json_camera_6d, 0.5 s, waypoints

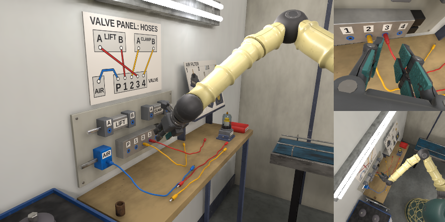R -17 90 941, -38 44 81, 87 -11 47, 32. Camera 485, 0 -97 -24
{"arm": {"position": [-0.017, 0.090, 0.941], "rotation": [-0.300, -0.890, 0.343, 0.873, -0.112, 0.475], "gripper": 0.032}}

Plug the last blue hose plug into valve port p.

{"arm": {"position": [0.069, 0.132, 0.948], "rotation": [0.039, -0.914, 0.403, 0.998, 0.013, -0.069], "gripper": 0.032}}
